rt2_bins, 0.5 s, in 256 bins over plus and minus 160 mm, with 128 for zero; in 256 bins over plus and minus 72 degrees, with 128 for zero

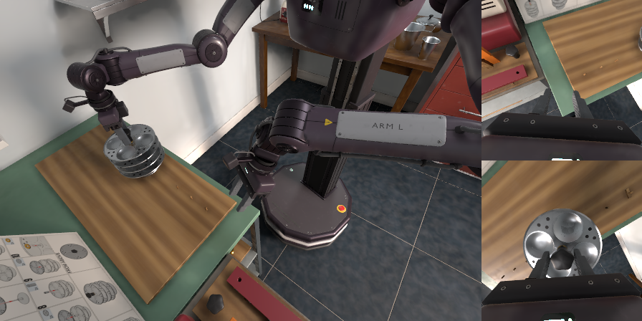R 644 -325 974, 0 0 -100, -31 -95 0, 47. L 513 93 947, 48 -14 -86, -28 -96 0, 42. Base. Camera 659 354 1460, -35 -53 -77, -77 63 -9

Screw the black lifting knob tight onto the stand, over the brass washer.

0 127 128 128 128 128 133 188 128 128 128 128 128 128 157 128 128 128
